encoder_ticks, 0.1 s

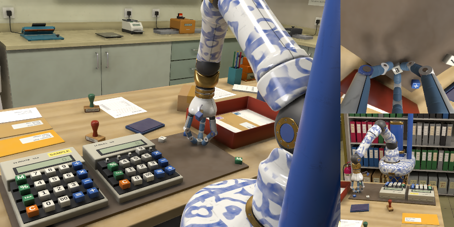R joints 4 49 -20 92 22 43 -51, 552 -150 24, 1 1 -100, 95 31 1, 19, tips 0 -19 146, 14 8 145, -15 10 146. Torso joints 531. Base. Camera -241 437 487, 80 -48 -36, -49 -87 6
2088,2602,1825,3090,2301,2539,1467,19,0,-19,146,14,8,145,-15,10,146,531,0,0,2048

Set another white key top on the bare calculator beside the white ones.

2062,2573,1826,3120,2292,2536,1475,4,0,-15,144,10,6,144,-11,5,143,531,0,0,2048
